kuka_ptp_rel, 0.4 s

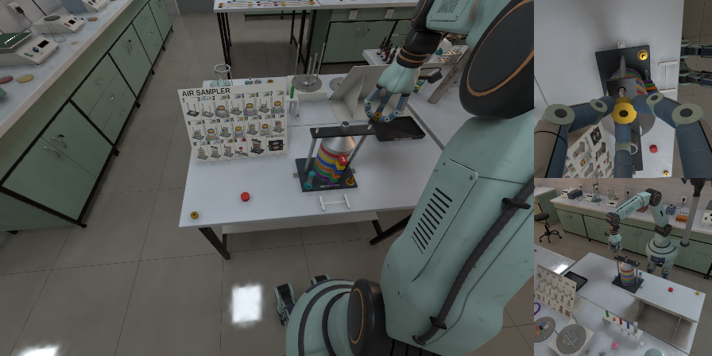R joints 29 17 81 5 75 -166, 450 -239 305, 1 1 -100, -72 69 0, 20, tips 0 -17 147, 17 9 146, -16 9 146. Torso joints 271. Base. Head -12 56. Camera 42 195 679, 55 -12 -83, -21 -98 0

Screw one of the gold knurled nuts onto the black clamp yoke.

PTP_REL {A1 -0.29, A2 0.88, A3 1.82, A4 0.03, A5 -2.71, A6 0.07}
GRIP(5.2)
